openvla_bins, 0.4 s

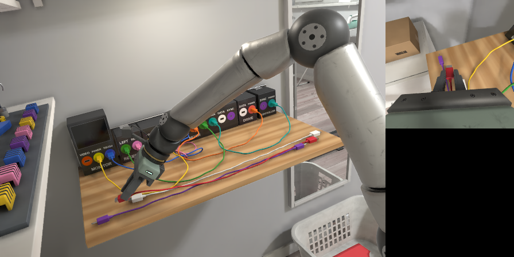R -174 166 758, -58 78 22, -16 -38 91, 19. Base. Camera 482, -15 -90 -40

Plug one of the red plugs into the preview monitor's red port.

102 118 149 136 187 126 0 128 128 128
